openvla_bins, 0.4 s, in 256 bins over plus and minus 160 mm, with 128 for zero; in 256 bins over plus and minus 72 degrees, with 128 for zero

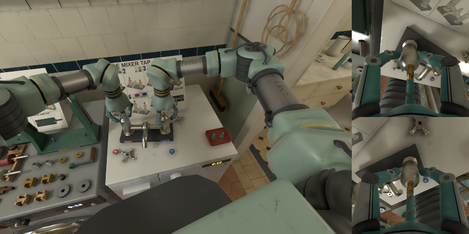R -53 7 671, 0 66 75, 63 59 -51, 47, tips 0 -34 146, 27 15 146, -26 15 146. L -231 12 667, 0 66 75, 45 -67 59, 47, tips 0 31 146, 28 -17 147, -27 -16 147. Base. Head -22 49. Camera 1483, 0 -66 -75

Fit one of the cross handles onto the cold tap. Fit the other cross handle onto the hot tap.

134 101 97 128 126 126 128 128 125 128 133 131 128 123 131 128 129 102 89 128 126 126 129 128 133 129 132 126 128 123 125 128 128 128 128 128 128
